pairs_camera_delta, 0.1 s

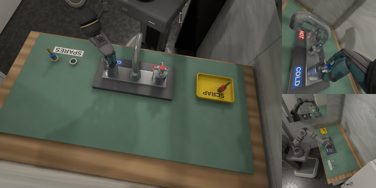R -113 -121 584, -5 39 92, 60 75 -28, 22, tips 13 15 104, 13 62 105, 5 36 62. Base. Camera 616, 5 -39 -92

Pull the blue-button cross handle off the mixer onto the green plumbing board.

position x=+0 y=+0 z=+0 grip=+3 thumb thumb_x=+0 thumb_y=-1 thumb_z=+0 index index_x=+0 index_y=+4 index_z=+0 middle middle_x=+0 middle_y=+0 middle_z=+1 | base forward=+0 left=+0 turn_left=+0.0
